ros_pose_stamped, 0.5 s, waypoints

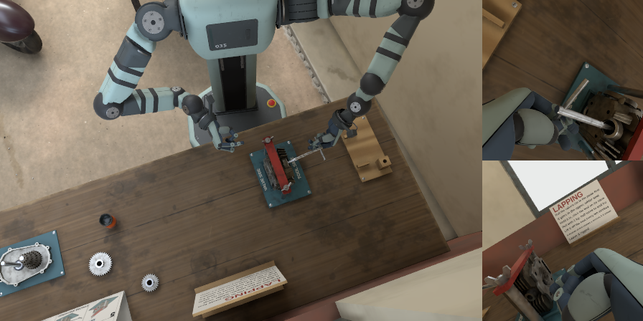R 377 -15 101, 28 95 -17, 96 -29 -1, 0, tips 17 37 67, 15 40 104, 5 37 62, -8 34 55. L 427 197 121, 18 -95 -27, -22 -31 93, 0, tips 12 -52 97, 18 -35 103, 4 -24 94, -9 -37 47. Base. Camera 834 -45 1335, -31 2 -95, 13 99 -2
right_pose: {position: {x: 0.3772, y: -0.0152, z: 0.1007}, orientation: {x: -0.615, y: -0.453, z: -0.514, w: 0.389}}
right_gripper: {position: 0.0000}
right_thumb: {thumb_x: 0.0174, thumb_y: 0.0372, thumb_z: 0.0673}
right_index: {index_x: 0.0147, index_y: 0.0401, index_z: 0.1042}
right_middle: {middle_x: 0.0051, middle_y: 0.0368, middle_z: 0.0621}
right_ring: {ring_x: -0.0081, ring_y: 0.0341, ring_z: 0.0553}
left_pose: {position: {x: 0.4267, y: 0.1970, z: 0.1211}, orientation: {x: 0.797, y: -0.034, z: 0.137, w: 0.587}}
left_gripper: {position: 0.0000}
left_thumb: {thumb_x: 0.0124, thumb_y: -0.0521, thumb_z: 0.0970}
left_index: {index_x: 0.0182, index_y: -0.0352, index_z: 0.1025}
left_middle: {middle_x: 0.0035, middle_y: -0.0242, middle_z: 0.0944}
left_ring: {ring_x: -0.0086, ring_y: -0.0369, ring_z: 0.0466}
base: {forward: 0.0000, left: 0.0000, turn_left: 0.000}

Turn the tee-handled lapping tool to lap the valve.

right_pose: {position: {x: 0.3774, y: -0.0132, z: 0.1009}, orientation: {x: -0.616, y: -0.453, z: -0.514, w: 0.389}}
right_thumb: {thumb_x: 0.0178, thumb_y: 0.0370, thumb_z: 0.0675}
right_index: {index_x: 0.0149, index_y: 0.0395, index_z: 0.1040}
right_middle: {middle_x: 0.0052, middle_y: 0.0368, middle_z: 0.0620}
right_ring: {ring_x: -0.0081, ring_y: 0.0341, ring_z: 0.0552}
left_pose: {position: {x: 0.4405, y: 0.2110, z: 0.1033}, orientation: {x: 0.671, y: -0.440, z: 0.418, w: 0.425}}
left_thumb: {thumb_x: 0.0186, thumb_y: -0.0711, thumb_z: 0.0817}
left_index: {index_x: 0.0141, index_y: -0.0212, index_z: 0.0940}
left_middle: {middle_x: 0.0033, middle_y: -0.0234, middle_z: 0.0938}
left_ring: {ring_x: -0.0085, ring_y: -0.0363, ring_z: 0.0467}
base: {forward: 0.0000, left: -0.0001, turn_left: -0.001}
